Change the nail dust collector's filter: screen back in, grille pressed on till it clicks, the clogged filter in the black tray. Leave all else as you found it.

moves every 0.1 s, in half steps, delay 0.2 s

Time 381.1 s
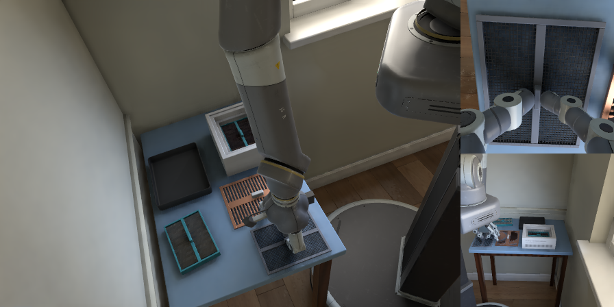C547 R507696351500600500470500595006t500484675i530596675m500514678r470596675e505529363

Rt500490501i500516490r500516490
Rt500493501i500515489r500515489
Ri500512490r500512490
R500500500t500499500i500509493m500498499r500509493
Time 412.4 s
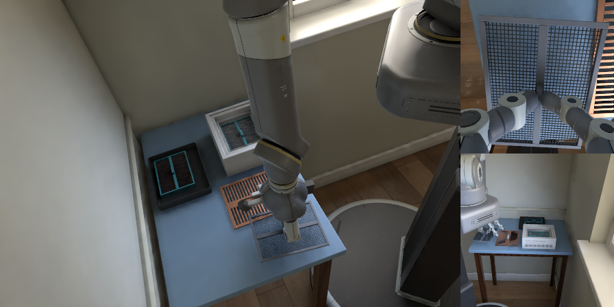C547 R506684353499600499484501599002t500489675i530623659m500514678r470600675e511516364

R472460591500544500500
R471474599500544500500
R468482603500544500500
R470490602498544501500
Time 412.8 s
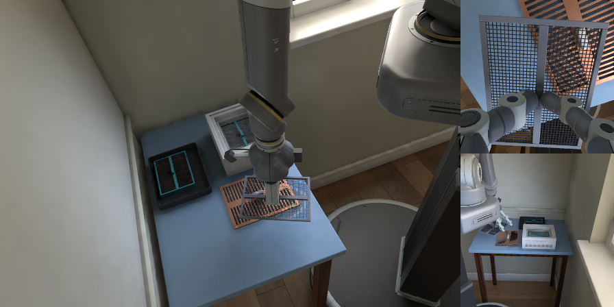C547 R501671371498600499518501598002t500489675i530623659m500514678r470600675e518504367

R468494603498544501500
R467498604501544502500
R467500602503544501500
R468500599501542502500
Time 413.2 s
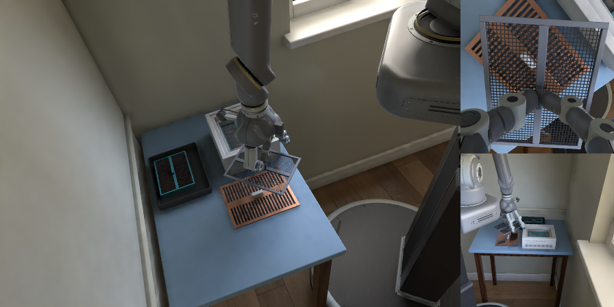C547 R494668394497600498550503586002t500489675i530623659m500514678r470600675e516504377

R467502602501542502500
R468504603501544502500
R469504601501544502500
R472506591501540502500
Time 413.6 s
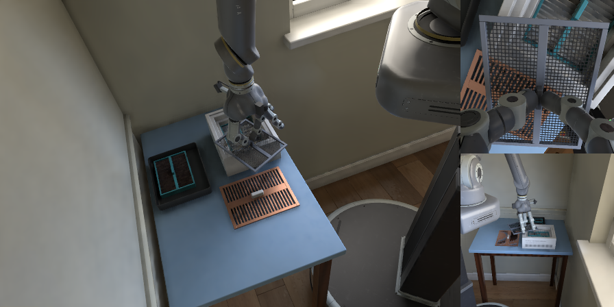C547 R486668417496600500576503565002t500489675i530623659m500514678r470600675e511509382

R474508580502534503500
R480512559502526503500
R487514538501518502500
R495508518
